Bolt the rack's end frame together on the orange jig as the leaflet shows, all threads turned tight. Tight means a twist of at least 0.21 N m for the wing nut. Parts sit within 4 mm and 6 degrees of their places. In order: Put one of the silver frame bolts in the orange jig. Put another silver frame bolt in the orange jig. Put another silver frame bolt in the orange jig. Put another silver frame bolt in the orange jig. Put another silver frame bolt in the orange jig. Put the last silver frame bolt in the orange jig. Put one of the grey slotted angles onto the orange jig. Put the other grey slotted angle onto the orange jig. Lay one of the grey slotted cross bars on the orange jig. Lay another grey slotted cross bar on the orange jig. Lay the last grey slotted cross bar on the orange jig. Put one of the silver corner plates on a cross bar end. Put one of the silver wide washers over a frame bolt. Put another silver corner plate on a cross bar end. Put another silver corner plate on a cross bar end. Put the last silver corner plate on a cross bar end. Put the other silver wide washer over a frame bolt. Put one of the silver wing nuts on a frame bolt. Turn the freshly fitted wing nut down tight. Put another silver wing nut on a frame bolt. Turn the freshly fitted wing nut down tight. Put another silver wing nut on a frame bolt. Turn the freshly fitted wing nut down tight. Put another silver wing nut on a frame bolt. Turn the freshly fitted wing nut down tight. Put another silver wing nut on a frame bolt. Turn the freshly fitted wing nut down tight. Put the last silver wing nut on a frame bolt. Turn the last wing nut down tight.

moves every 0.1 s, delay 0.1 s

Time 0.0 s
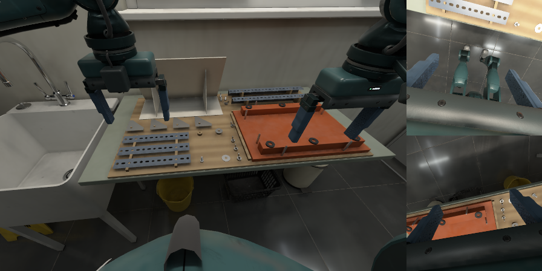C543 R560554309501600501400501490110e620498264 L465553320500600499599500511110e399511286 E495543

hold
L497500498500499500500
L491500495500497500500
L480499489500494500500
L469499482500491500500
L462498477500488500500
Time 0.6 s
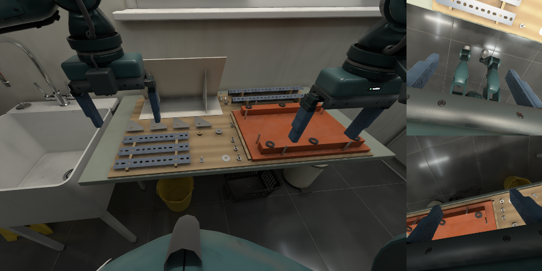C543 R560554309501600500400501490110e620498264 L457553315500600499598500519110e391512280 E495543

L458498474500487500500
L457498474500486500500e468508460
L456499474500486500500e471510458
L456499474500486500500e474515458
L456498474499487501500e477517458
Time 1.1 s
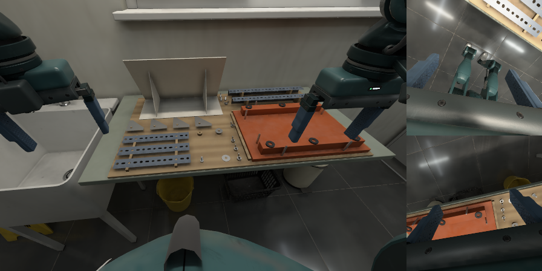C543 R560554309501600501400501490110e620499264 L433552300501600500590499545110e375519257 E495543

L456498474499487501500
L456499474500486501500
L465499479500489500500
L478499487499493500500
L486499492499495501500
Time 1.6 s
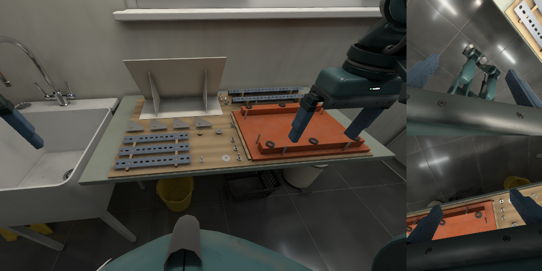C543 R560554309501600501400501490110e620499264 L414551288501600500578499562110e368528238 E495543

L488499494500496501500
L488499493500497500500
L487499493500496500500e499502485
L488500494500496500500e500498484
L491500495500497500500e500499487
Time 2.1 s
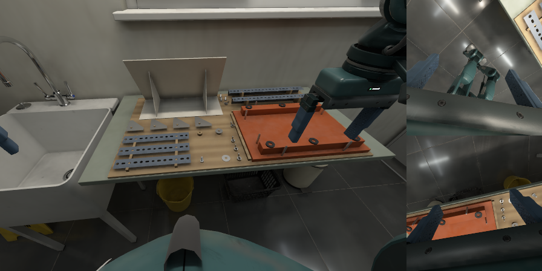C543 R560554309501600501400501490110e620499264 L407551284500600500573500568110e367531230 E495543

L492500495e501499490
L494499496500498500500e501498492
L497499498
L499500499
hold
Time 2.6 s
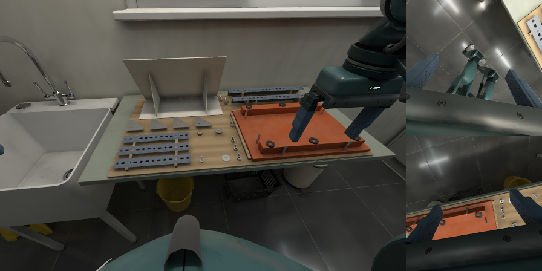C543 R560554309501600501400501490110e620498264 L404550282501600500571499570110e367530227 E495543

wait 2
R501500500
R503499501500502501500
R506498501501504501500
R508498501501505502500e505503492
R510497502501507503500e506504490
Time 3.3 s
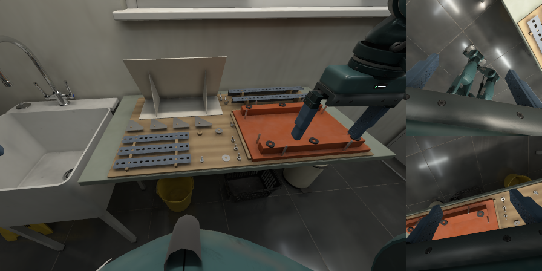C543 R562553310499600501400499495110e621500262 L404550282500600500571500570110e367530227 E495543

R513497503501508503500e508508489
R515497502501509504500e510512488
R516497502501510505500e511515487
R517498502501511506500e510516486 L500500500
R516499502500512507500e511519486
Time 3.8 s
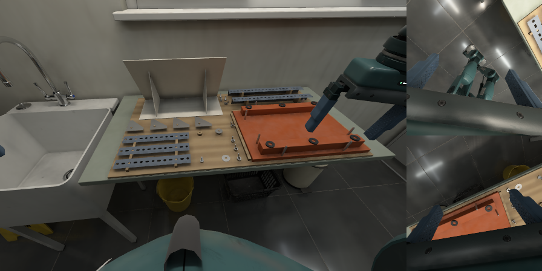C543 R570552311490599504401489513110e627507255 L404551282500600500571499570110e367530227 E495543

R516500501500512507500e511522488
R515502501499512508500e511525490
R513504502499511509500e510528492
R510506503498510510500e509530494
R506507503497509511500e507532499
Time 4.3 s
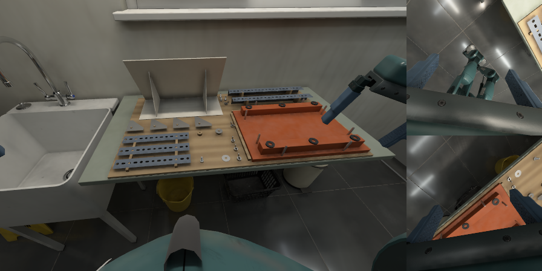C543 R578553312474596506410474534110e633522250 L404551282500600500571499570110e367530227 E495543

R502509504497508511500e505533503
R498510506496506510500e503535509
R493509507496504510500e501533514
R488510508495502510500e498531517 Le501500500
R483508509495500509500e495528524
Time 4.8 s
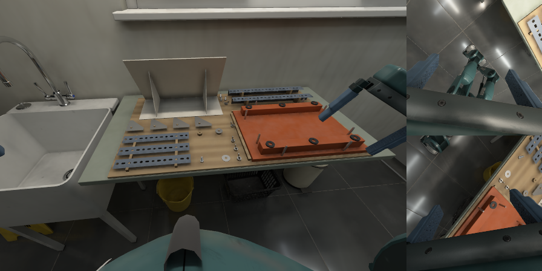C543 R576558316455590502421460546110e634540255 L404551283500600500571499570110e367530227 E495543

R478506511495499507500e492527529
R475504513494499505500e489522533
R472502515493500504500e487514535
R470499516493501503500e485508536
R468497515494501501500e483503536
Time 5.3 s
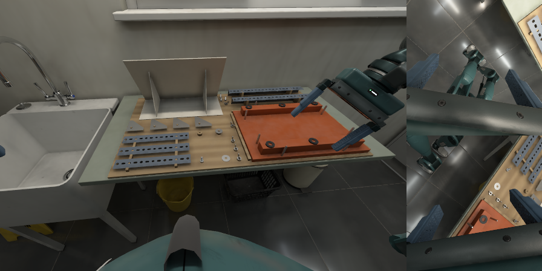C543 R561560323447584491425458551110e627551274 L404551282500600500571500570110e367530227 E495543

R467495513494501498500e482497535
R467493512495501495500e480492535
R468492511496500494500e478488534
R469492509497500492500e478483531
R472491508498501491500e479477527
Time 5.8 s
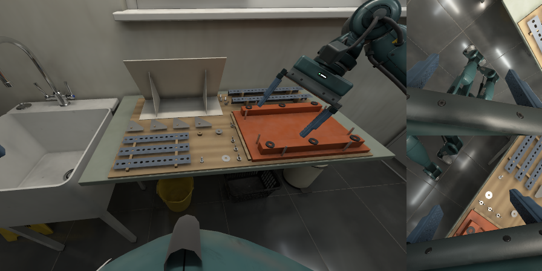C543 R544557329456588484422471555110e615546293 L404551282500600500571500570110e367531227 E495543

R474491507500502490500e479475524
R477490506501503489500e477474521
R480491505501503488500e477471518
R483491505502504488500e479472514
R485490505503504489500e481472510
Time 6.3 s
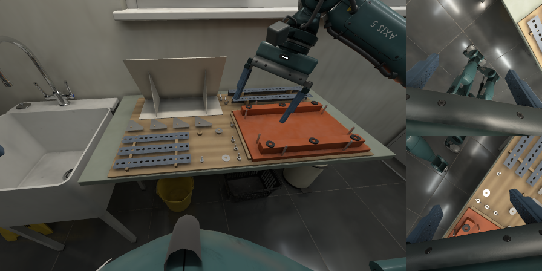C543 R532551332475596487420488559110e603530304 L404550282500600500571500570110e367530227 E495543

R488491505504504489500e481473508
R490492504504504490500e484477505
R492492504504504491500e485478503
R495493504504504492500e487479501
R496493503504504493500e489482500
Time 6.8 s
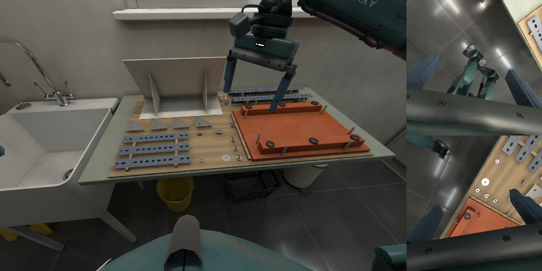C543 R526546335493600495424498565110e594517306 L404550282500600500571500570110e367530227 E495543

R497494503504504494500e491486500
R498496502503503496500e493490500
R499498502501502497500e495493500
R499499501
hold
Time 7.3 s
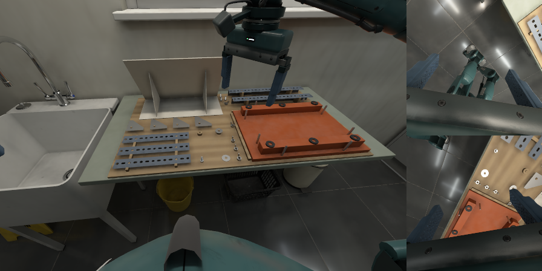C543 R525544336500600499427500569110e590512306 L404551282500600500571500570110e367530227 E495543

R500500500501500500500
hold
hold
R498505500500503500460
R494512501500508500460
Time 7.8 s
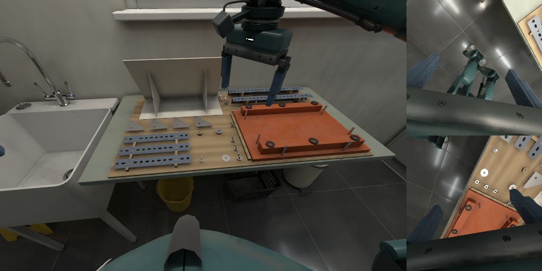C543 R525545336500600500429500570106e590512306 L404551282500600500571500570110e367530227 E495543

R489523502499515500460
R484532504499521500460
R481538505500525500460
R480541505500527500460
R480541504500528500460
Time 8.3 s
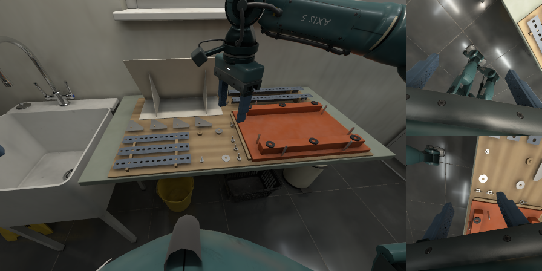C543 R516563338500600499462501592061e585518311 L404551282500600500571500570110e367530227 E495543

R479541504500528500460
R479542505501528500500e483512509
R480542505501528500500e483512508
R481542504500527501500e483516508
R482542504500525501500
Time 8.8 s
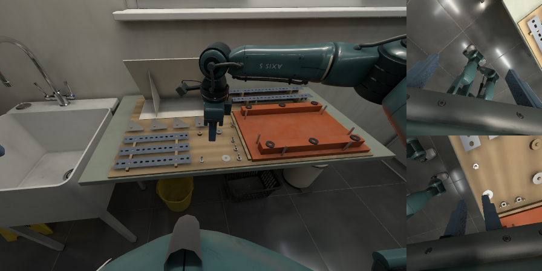C543 R505586340500600500514500599021e575526316 L404551282500600500571500570110e367530227 E495543

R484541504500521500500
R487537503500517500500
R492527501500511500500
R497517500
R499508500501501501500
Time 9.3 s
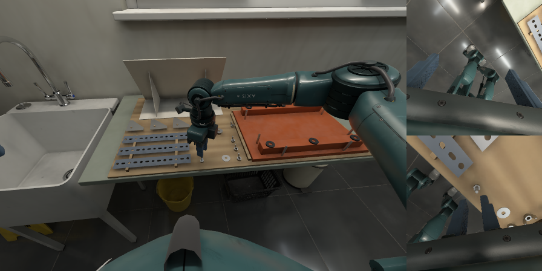C543 R499603342500600499540500592021e568534318 L404551282500600500571500570110e367530227 E495543

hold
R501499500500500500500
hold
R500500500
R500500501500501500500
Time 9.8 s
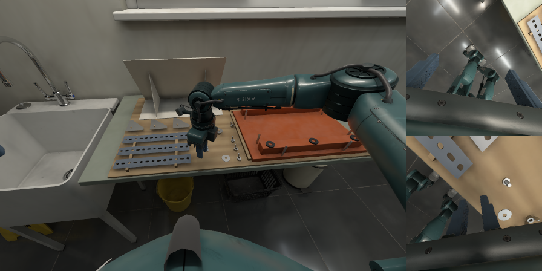C543 R499604342500600500540500592021e569535318 L404551282500600500571500570110e367530227 E495543

R501499504500502500500
R504498509500505500500
R507497516500509500500
R509496522500513500500
R510498524500514499500
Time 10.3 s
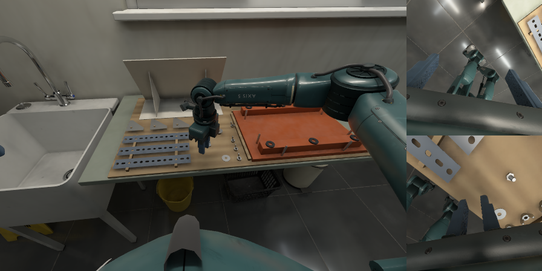C543 R502603349499600500552500585021e569535318 L404551282500600500571500570110e367530227 E495543

R510500522500513499500
R507504516500509500500
R504505509500505500500
R502504504
hold
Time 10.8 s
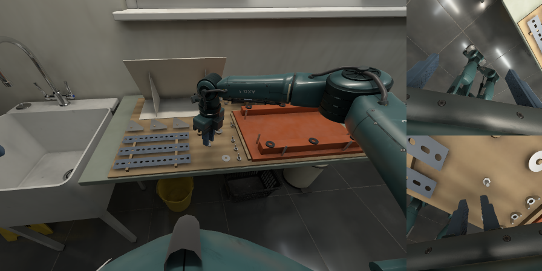C543 R505604356500600500564500577021e568536318 L404551282500600500571500570110e367530227 E495543

hold
hold
R501498503500501500500
R503496507
R505496513
R506498515500501500500
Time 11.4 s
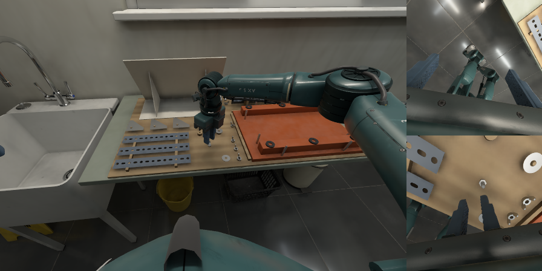C543 R507603359500600500564500576021e567536318 L404551282500600500571500570110e367530227 E495543

R504502511
R502505506
R501504502
hold
hold
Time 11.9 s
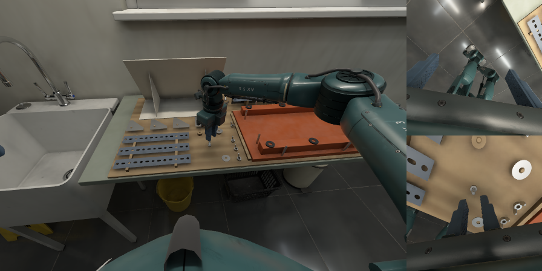C543 R508604362500600500565500576021e566537318 L404551282500600500571500570110e367530227 E495543

R500505500
R499510500
R499515500
R499518501
R500516501
